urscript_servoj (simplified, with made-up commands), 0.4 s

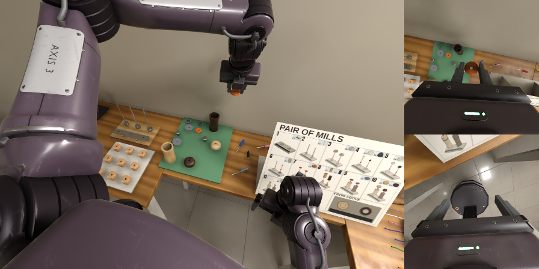R joints -2 1 -29 117 0 -114 29, 371 -56 90, 0 0 -100, 0 -100 0, 110. L joints 125 33 -120 92 -74 2 -11, 611 226 326, 42 18 -89, 40 -92 0, 33. Torso joints 791. Base. Head 33 49. Camera 120 44 678, 54 36 -76, 55 -84 0
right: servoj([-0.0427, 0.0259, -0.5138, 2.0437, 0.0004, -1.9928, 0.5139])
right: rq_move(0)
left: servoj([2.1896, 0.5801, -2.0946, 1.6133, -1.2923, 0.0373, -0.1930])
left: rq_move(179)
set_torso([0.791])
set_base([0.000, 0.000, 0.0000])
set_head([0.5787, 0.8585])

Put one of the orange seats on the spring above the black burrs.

right: servoj([-0.0472, 0.0246, -0.5028, 2.0454, 0.0007, -1.9906, 0.5027])
left: servoj([2.1867, 0.5668, -2.0927, 1.6053, -1.2951, 0.0393, -0.1888])
left: rq_move(193)
set_base([0.011, -0.028, -0.0914])
